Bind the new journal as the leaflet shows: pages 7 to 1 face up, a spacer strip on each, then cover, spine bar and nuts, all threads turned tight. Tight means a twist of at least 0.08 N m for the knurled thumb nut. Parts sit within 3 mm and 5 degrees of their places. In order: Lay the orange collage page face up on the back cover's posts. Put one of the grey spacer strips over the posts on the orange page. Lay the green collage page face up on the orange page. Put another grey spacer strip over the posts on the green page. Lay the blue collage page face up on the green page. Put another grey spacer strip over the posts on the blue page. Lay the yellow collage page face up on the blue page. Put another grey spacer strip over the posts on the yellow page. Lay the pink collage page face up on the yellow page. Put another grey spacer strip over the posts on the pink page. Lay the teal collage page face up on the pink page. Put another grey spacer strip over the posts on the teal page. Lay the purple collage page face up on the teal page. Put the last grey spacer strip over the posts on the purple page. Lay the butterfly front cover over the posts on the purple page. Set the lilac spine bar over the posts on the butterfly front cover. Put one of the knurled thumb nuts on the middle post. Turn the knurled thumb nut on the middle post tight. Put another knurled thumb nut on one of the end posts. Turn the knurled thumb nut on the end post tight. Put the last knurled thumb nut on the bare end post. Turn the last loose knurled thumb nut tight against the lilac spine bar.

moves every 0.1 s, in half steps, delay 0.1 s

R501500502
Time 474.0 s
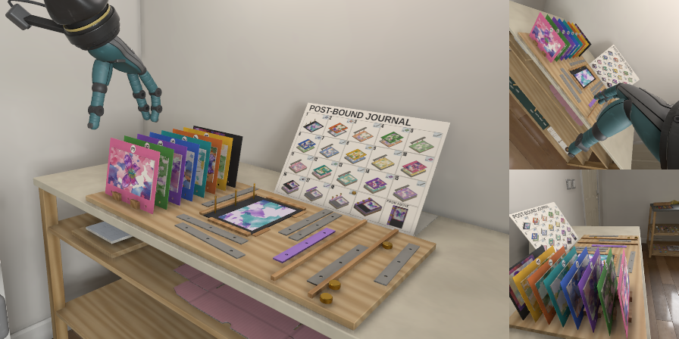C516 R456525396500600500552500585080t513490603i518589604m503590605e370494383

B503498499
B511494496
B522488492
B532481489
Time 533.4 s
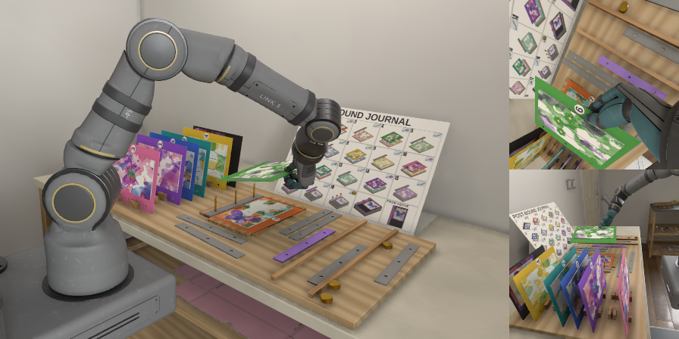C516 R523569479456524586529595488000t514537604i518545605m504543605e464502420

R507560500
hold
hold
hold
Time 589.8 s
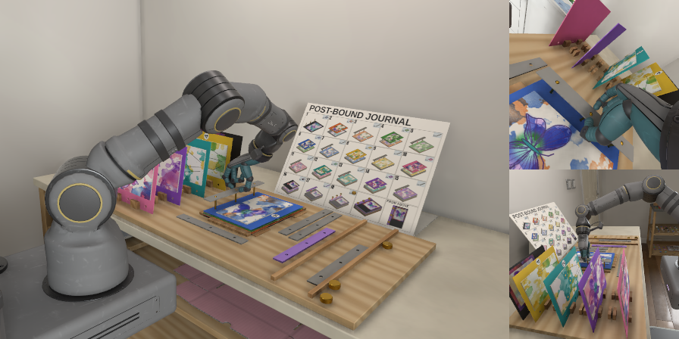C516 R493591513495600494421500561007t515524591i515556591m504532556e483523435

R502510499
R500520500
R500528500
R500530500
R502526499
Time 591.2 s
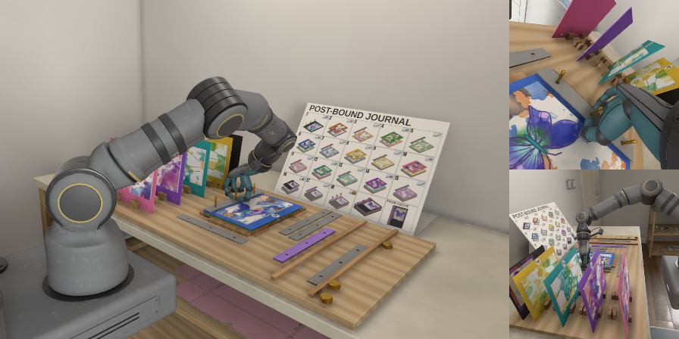C516 R493598513495600494421500561007t515524591i515556591m504532556e485526436

Rt499498500i499502500
Rt499497500i499503500
Rt499495500i499503500m500502502
Rm501503504
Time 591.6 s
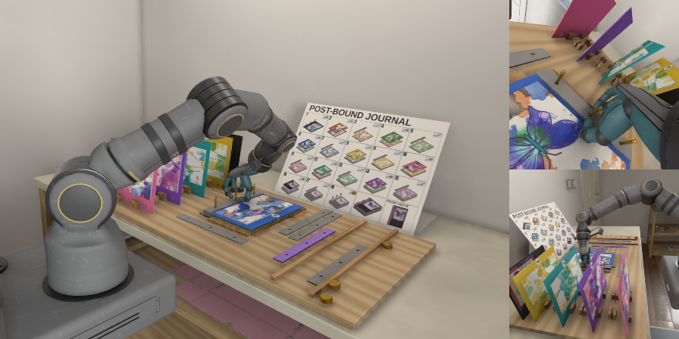C516 R493598513495600494421500561010t515522591i514558591m504532556e485526436

Rm501503505
Ri500501500
Rt500500499m500502503
R502492499
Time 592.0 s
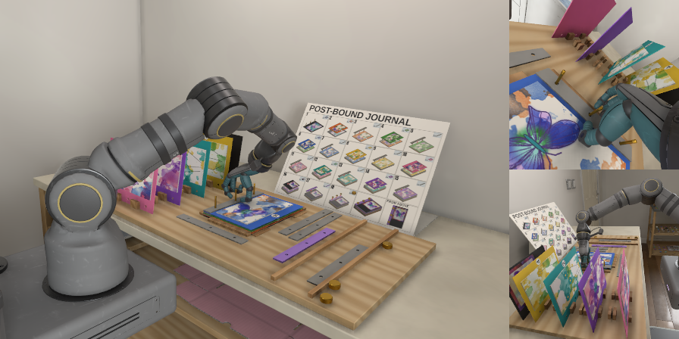C516 R493598513495600494421500561016t514519591i514560591m505535561e485526436

R502478499
R502456499
R500434500
R500414500
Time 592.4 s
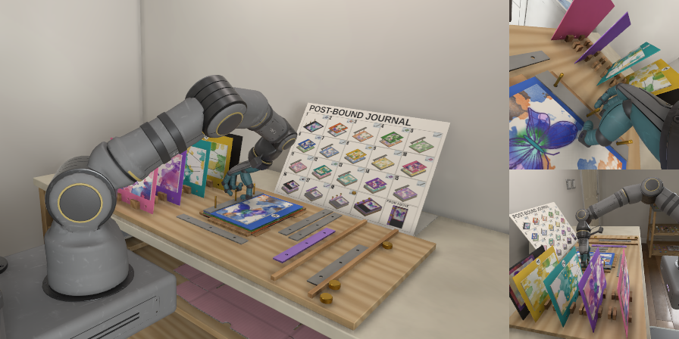C516 R493595513495600494421500561017t514519590i514560591m505536562e484525436

R500400500
R499410498
R499440498
hold
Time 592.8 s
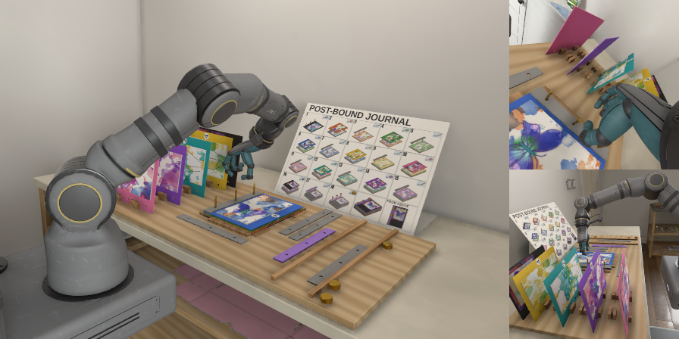C516 R493581513495600494421500561017t514519590i514560591m505536562e481520435

hold
hold
hold
hold
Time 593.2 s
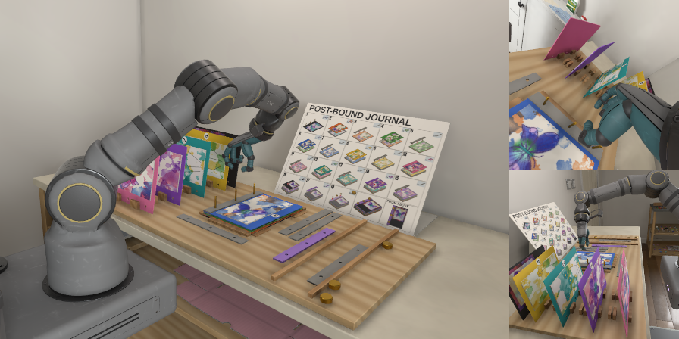C516 R493577513495600494421500561017t514519590i514560591m505536562e480519435

Rt500498504i500503505m500500504
Rt500490511i500512512m499502517
Rt500480514i501522513m499519535
Rt500476509i503521507m499546537
Rt499481502i502513501m499545524
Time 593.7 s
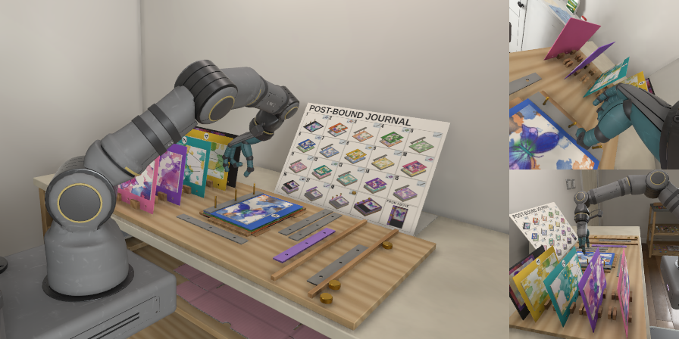C516 R493577513495600494421500561045t514505604i514579605m504545591e480519435

Ri503507499m499531507
Rt499495499m500516500
hold
hold
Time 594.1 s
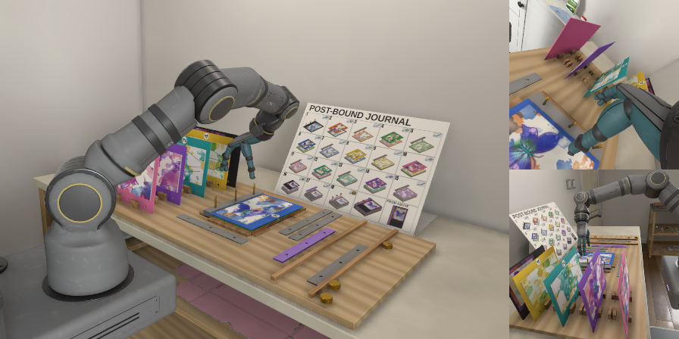C516 R493577513495600494421500561080t513490603i517589604m503585606e480519435

R494474520499520506500t500507501i500497501m500498500
R488448541498540511500t500512501i500492501m500491500
R482428557495556515500t499514501i500488501m500489500
R478424562495562518500t499512500m500489500
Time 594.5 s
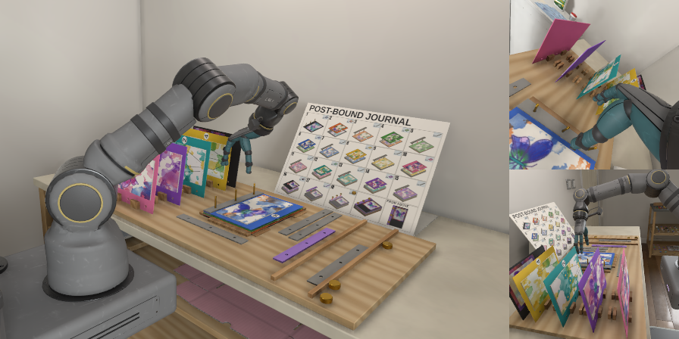C516 R491573516491599494429498570071t513498605i518582606m504583606e479518435

R479426563495566518500t500512500i500495499m500489500
R477430565497566518500t500513500i500494499m500488500
R477434565497566518500t500513500i500491500m500488500
R476440563497564518500t500512500i500491500m500488500
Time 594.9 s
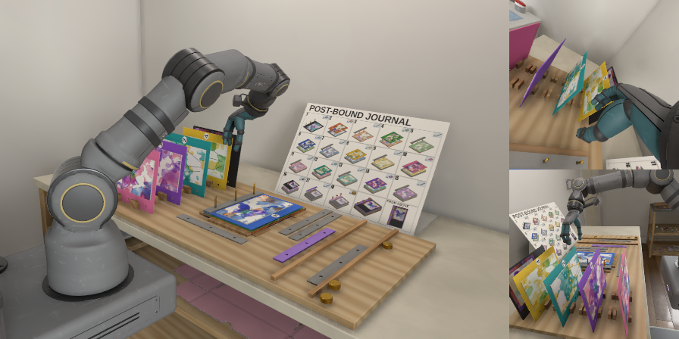C516 R487561527479598496459495591044t513513605i518572606m504569606e475514437

R478446562496564517500t500509500i500490500m500487500
R476454563496566517500t500503500i500488500m500494500
R476462563496566517500t500503500i500493500m500495500
R476472563496566517500i500493500
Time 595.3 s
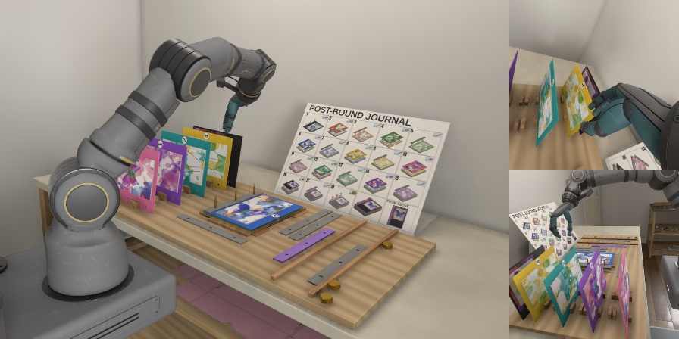C516 R483553537470595503494495600022t513522605i518559606m504556606e469511439

R476484563497566518500t501507498i500494498m500495498
R476494563497566518500t500501499i500497499m500499499
R476504563496564517500t500499500
R474512564496564517500
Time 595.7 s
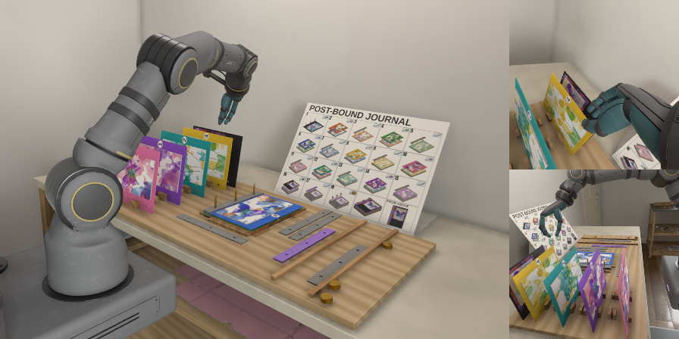C516 R479550548463592513530499595014t513526604i517553605m504553605e462508443

R465528568496562517500
R459542569497556514500
R466538550498538508500
R479524530
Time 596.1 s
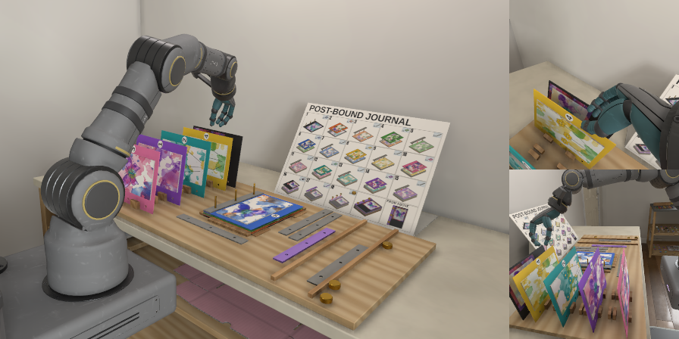C516 R474555559461589523559505580017t513524604i518554605m504554605e456509450

hold
hold
hold
hold
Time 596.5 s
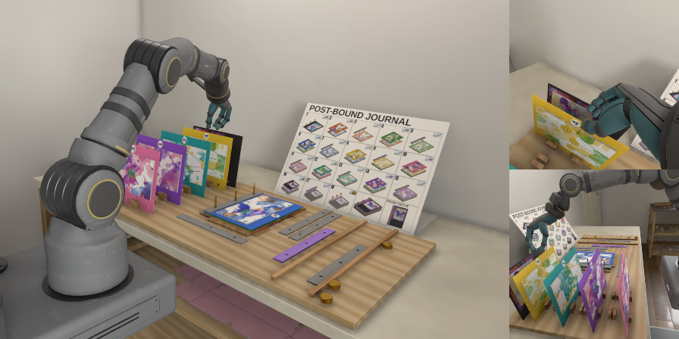C516 R472557562462589525564506577017t513524604i518554605m504554605e454510453

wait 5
R503498498
hold
hold
hold
R501522494
R499542491499500503500
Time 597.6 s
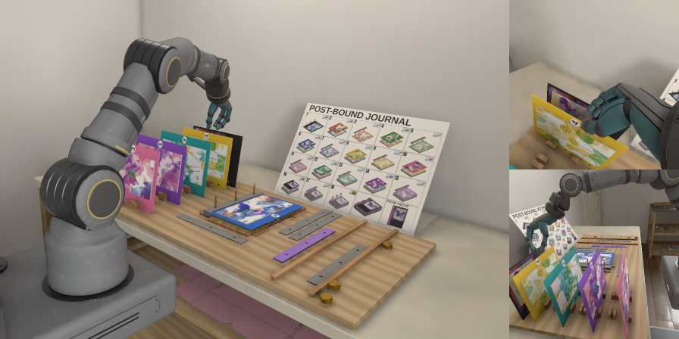C516 R472557561462589525564506577017t513524604i518554605m504554605e454510452

R498552489
R497544492
R498528494
hold
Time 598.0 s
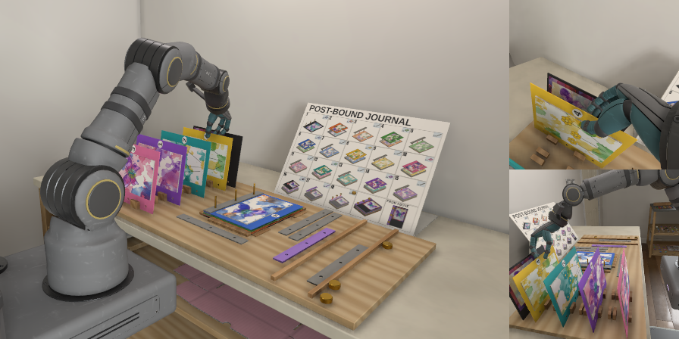C516 R472564560461589525564507577017t513524604i518554605m504554605e454510452

R501506497
hold
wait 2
Rt500505500i500496500m500496500
hold
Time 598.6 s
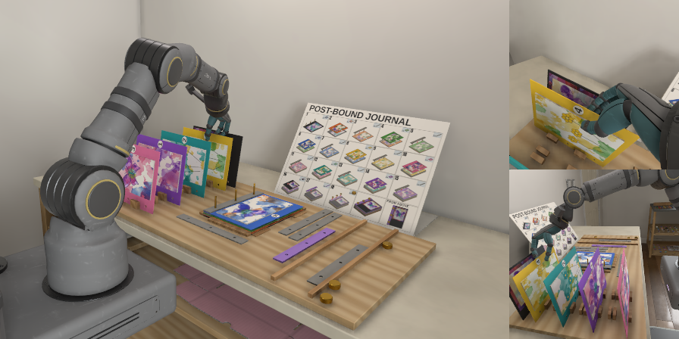C516 R472565560461589525564507577017t513524604i518554605m504554605e454510452

Ri500496500m500496500
Rt500504500i500496500m500496500
Rt500504500i500496500m500496500
Rt500504500i500496500m500496500
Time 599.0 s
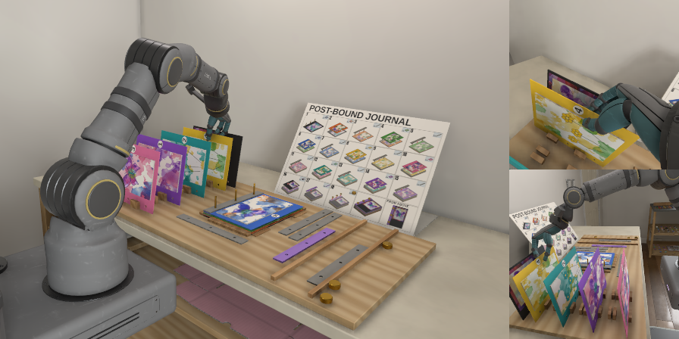C516 R472565560461589525564507577007t513529604i518549605m504549605e454510452

Rt500504500i500496500m500496500
Rt500504500i500495500m500496500
Ri500497500m499500500
Rt501513495i499492496m500497498
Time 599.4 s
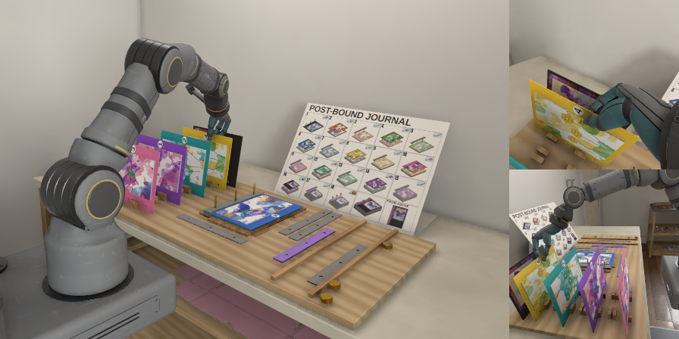C516 R472565560461589525564507577000t513533605i518545606m504545605e454510452

Rt503525486i499485491m500493495
Rt505533479i498479487m501489493
Rt505530481i499479488m501490494
Rm501489494
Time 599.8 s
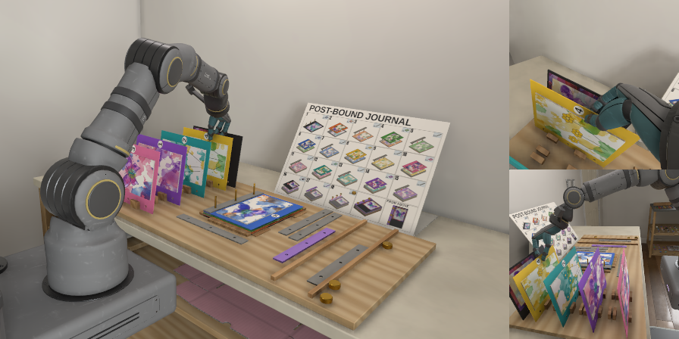C516 R472565560461589525564507577000t513536603i516544605m503544604e454510452

hold
Rt505529482
hold
hold
Rt503530482
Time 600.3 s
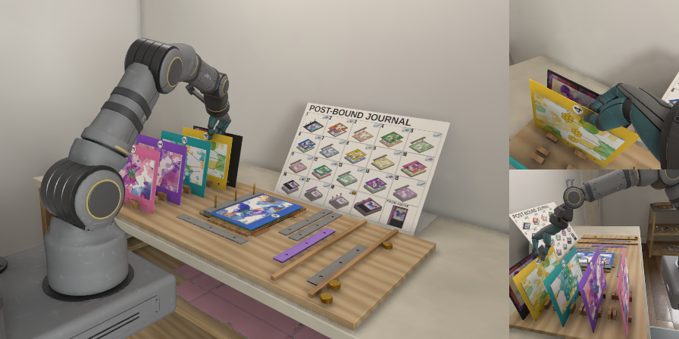C516 R472565560461589525564507577000t514536603i518544605m507544604e454510452

hold
Rt502530482
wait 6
R504474502
R511446502
R534418490
R560406471
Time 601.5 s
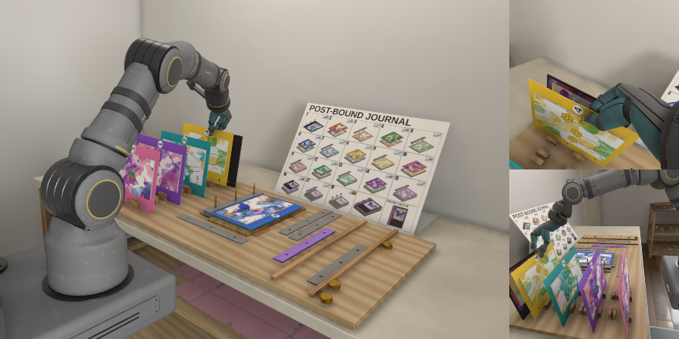C516 R472561560461589525564507577000t514536603i518544605m507544604e454510452

R586410445
R602422425
R611444407
R614464396
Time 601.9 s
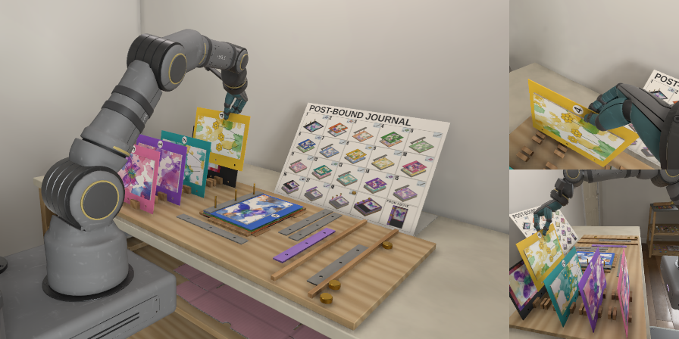C516 R486547552461589525564507577000t514536603i518544605m507544604e457508448

R614480389500500500500
R612490385
R608498383500504504500
R604504384498510511500
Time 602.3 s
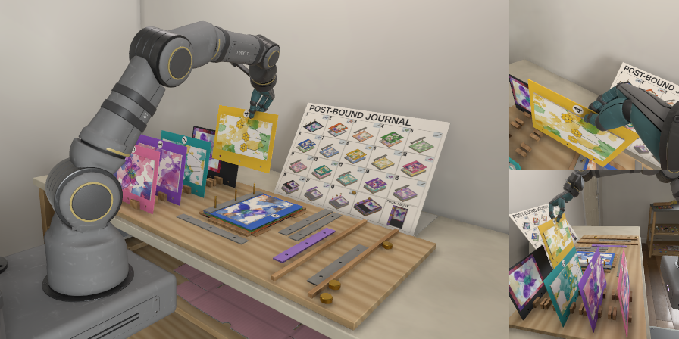C516 R503544534461589525564506577000t514536603i518544605m507544604e461505438

R582516395496522524500
R559524410496534534500
R538532426496542543500
R526536436494546547500
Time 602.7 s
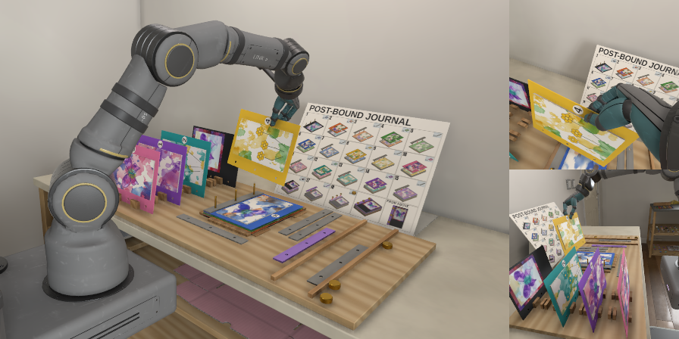C516 R516546518453583529572516568000t514536603i518544605m507544604e463504431

R520540439495546548500
R517540441495546548500
R517538441495546548500e507496477
R515538443495546548500
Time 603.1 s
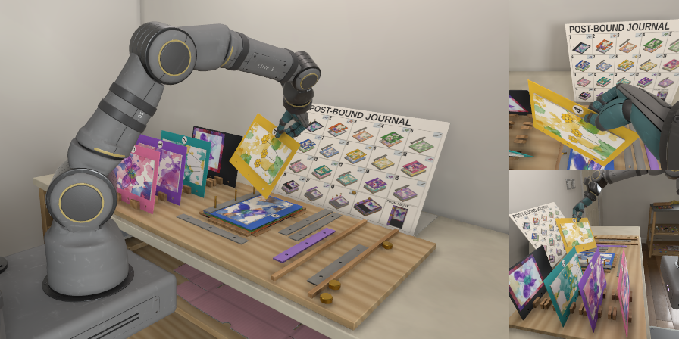C516 R519552509442570541579538548000t514536603i518544605m507544604e463503428

R514538444494546549500
R514540444495546548500
R514540444495546548500
R513540442495546548500
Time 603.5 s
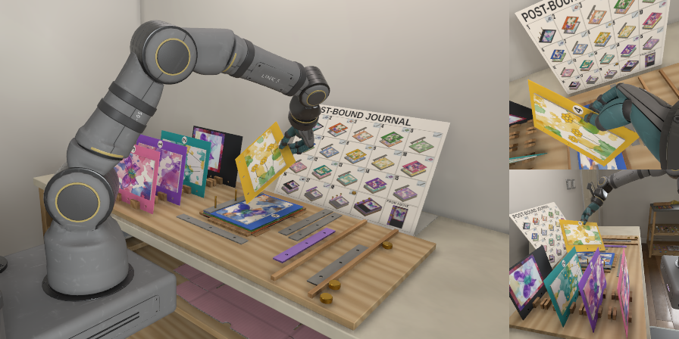C516 R521558500438555556576560526000t514536603i518544605m507544604e464503425

R513540442495546548500
R513540442495546548500
R511542443495546548500
R509548444494546549500
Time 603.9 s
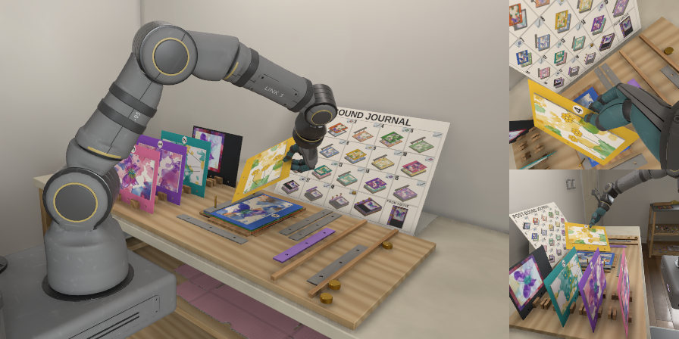C516 R523564491441540570561579506000t514536603i518544605m507544604e465503423

R508556445494546549500
R505566449495546548500
R502578451495546548500
R500582455496544545500
